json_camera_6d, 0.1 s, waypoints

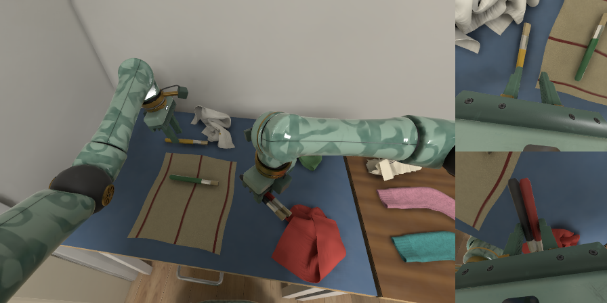R 89 103 510, 1 62 78, 77 -51 39, 29. L -163 -53 662, 27 62 74, -10 78 -62, 32. Base. Head 0 52. Camera 1334, 0 -62 -79
{"right": {"position": [0.089, 0.103, 0.510], "rotation": [-0.640, -0.599, 0.481, 0.768, -0.508, 0.390], "gripper": 0.029}, "left": {"position": [-0.163, -0.053, 0.662], "rotation": [0.957, -0.098, -0.274, -0.098, 0.780, -0.619], "gripper": 0.032}, "base": [0.000, 0.000, 0.000], "head": [0.002, 0.907]}

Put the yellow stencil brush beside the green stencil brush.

{"right": {"position": [0.090, 0.113, 0.524], "rotation": [-0.634, -0.609, 0.476, 0.773, -0.500, 0.390], "gripper": 0.026}, "left": {"position": [-0.163, -0.043, 0.674], "rotation": [0.956, -0.098, -0.276, -0.098, 0.780, -0.618], "gripper": 0.032}, "base": [0.000, 0.000, 0.000], "head": [0.002, 0.920]}
